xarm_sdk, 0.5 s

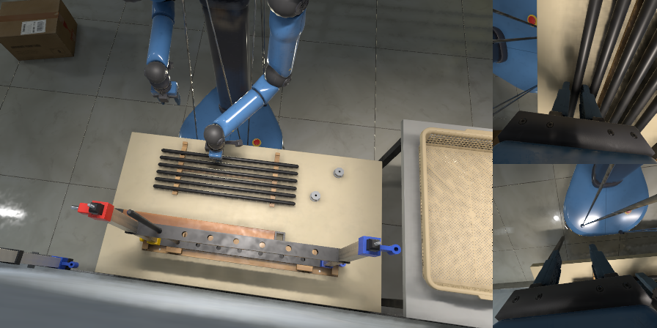R 140 -209 737, -7 0 -100, -8 100 1, 54. L 316 11 627, -1 -1 -100, 100 0 -1, 22. Base. Camera 819 217 2010, -33 -6 -94, -13 99 -2
right.set_servo_cartesian([140.2, -209.3, 737.0, 179.7, -3.8, -175.3])
right.set_gripper_position(487)
left.set_servo_cartesian([316.1, 11.3, 626.8, -179.6, 0.3, 90.1])
left.set_gripper_position(201)
base.move(0.0, 0.0, 0.0)

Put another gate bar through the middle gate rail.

right.set_servo_cartesian([140.2, -209.2, 737.1, 179.7, -3.8, -175.3])
left.set_servo_cartesian([316.2, 11.2, 619.0, -179.8, 0.3, 90.1])
left.set_gripper_position(2)
base.move(0.0, 0.1, 0.0)
